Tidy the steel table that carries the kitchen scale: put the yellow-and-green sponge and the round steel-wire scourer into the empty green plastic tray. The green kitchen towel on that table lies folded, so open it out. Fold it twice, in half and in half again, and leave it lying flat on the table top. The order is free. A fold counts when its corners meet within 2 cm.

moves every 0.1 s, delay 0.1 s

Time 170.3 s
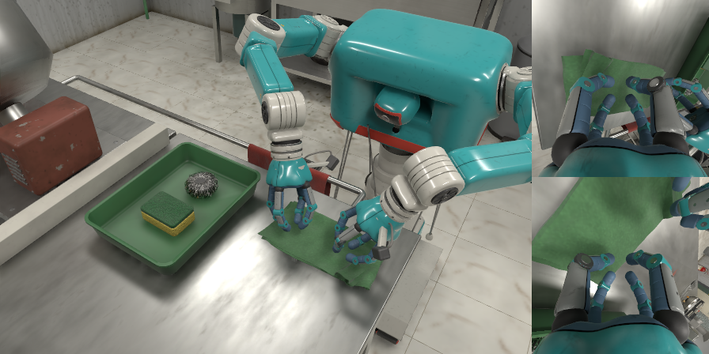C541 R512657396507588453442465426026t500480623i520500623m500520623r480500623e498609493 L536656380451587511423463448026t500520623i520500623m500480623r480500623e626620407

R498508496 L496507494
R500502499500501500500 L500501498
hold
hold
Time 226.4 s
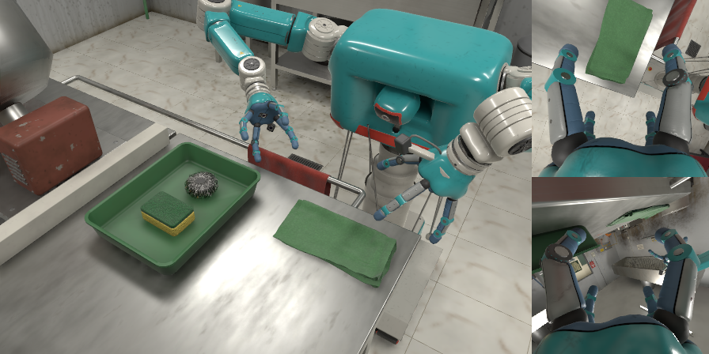C541 R502647450519525405547413487115t500436623i564500623m500564623r436500623e463619566 L559630383464590526450458576126t500573623i573500623m500427623r427500623e635609406

R500498500500500500500
hold
hold
R500488505t500496500i504500500m500504501r496500500
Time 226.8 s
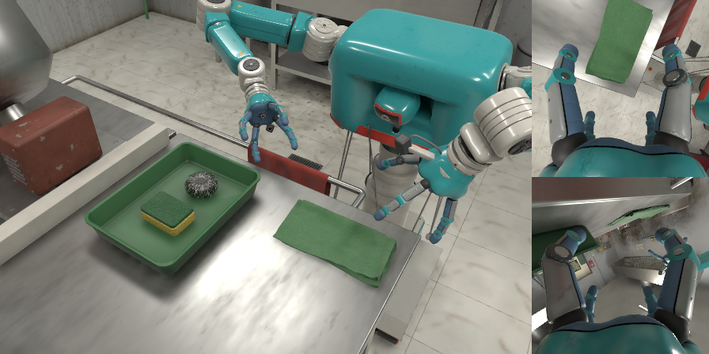C541 R502648450520525405547413487115t500436623i564500623m500564623r436500623e463619566 L559630383464590526450458576126t500573623i573500623m500427623r427500623e635609406

R499476509t500493501i509500501m500508501r491500500
R499464513t500493500i508500500
R499459515t500495500m500504500
R499463513
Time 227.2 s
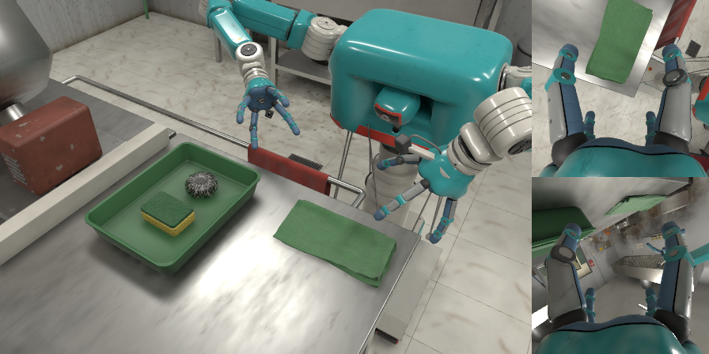C541 R501637454519525405547413487126t500429624i572500623m500572623r427500623e466613571 L559630383464590526450458576126t500573623i573500623m500427623r427500623e635609406

R499473510
R499485505
R500494502
hold
